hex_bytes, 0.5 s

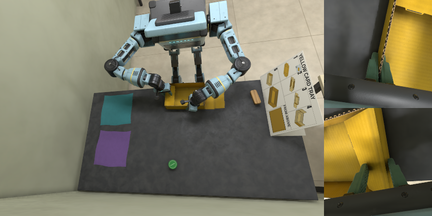R -211 1179 569, 22 98 -2, -97 22 6, 40. L -77 1214 464, -42 91 3, 7 0 100, 2. Base. Camera 2036, -20 91 36, 98 21 0

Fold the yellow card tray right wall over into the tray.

80286A89A6407F47FAC75800800800800800800FFF800800800
